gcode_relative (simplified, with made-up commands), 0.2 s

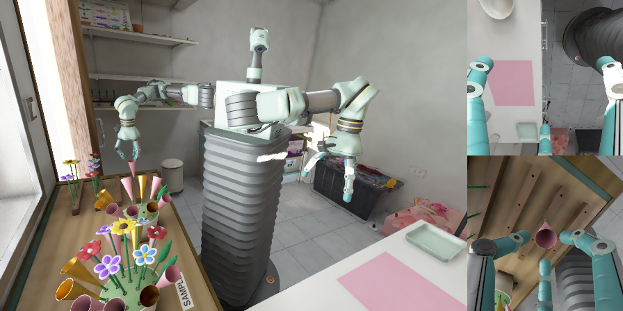R 293 -485 177, 0 0 -100, -88 48 0, 47, tips 0 -31 147, 27 16 147, -27 16 147. L 254 400 325, 0 0 -100, 0 -100 0, 142, tips 0 82 147, 71 -41 147, -71 -41 147. Base. Camera 885 423 591, -81 -46 -36, -52 85 8

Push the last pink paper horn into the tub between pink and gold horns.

T1 G91 G1 X0.4 Y0.8 Z0.0 A0.0 B0.0 C0.0 S47.2
